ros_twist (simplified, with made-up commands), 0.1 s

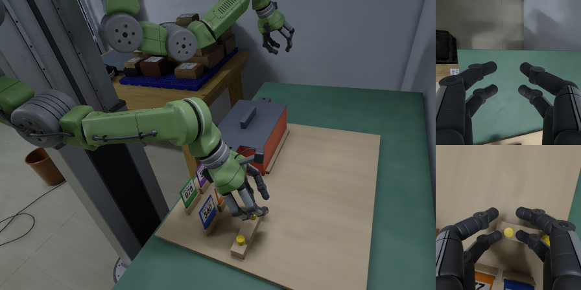R 527 -34 81, 42 16 -89, 36 -93 0, 22, tips 18 -20 145, 18 18 145, -18 18 145, -18 -18 145. L 326 617 187, 22 37 -90, 97 5 25, 30, tips 18 23 146, 18 -23 147, -18 -23 146, -18 23 147. Base. Camera 732 -378 565, -50 62 -60, 84 53 -16

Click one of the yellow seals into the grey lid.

right_twist: {linear: {x: 0.003, y: -0.001, z: -0.059}, angular: {x: 0.00, y: 0.00, z: 0.00}}
right_gripper: {position: 0.026}
right_thumb: {thumb_x: 0.000, thumb_y: -0.029, thumb_z: 0.020}
right_index: {index_x: 0.000, index_y: 0.057, index_z: 0.025}
right_middle: {middle_x: 0.000, middle_y: 0.057, middle_z: 0.025}
right_ring: {ring_x: 0.000, ring_y: -0.057, ring_z: 0.025}
left_twist: {linear: {x: 0.000, y: 0.000, z: 0.000}, angular: {x: 0.00, y: 0.00, z: 0.00}}
left_gripper: {position: 0.030}
left_thumb: {thumb_x: 0.000, thumb_y: 0.000, thumb_z: 0.000}
left_index: {index_x: 0.000, index_y: 0.000, index_z: 0.000}
left_middle: {middle_x: 0.000, middle_y: 0.000, middle_z: 0.000}
left_ring: {ring_x: 0.000, ring_y: 0.000, ring_z: 0.000}
cmd_vel: {linear: {x: 0.000, y: 0.000}, angular: {z: 0.00}}
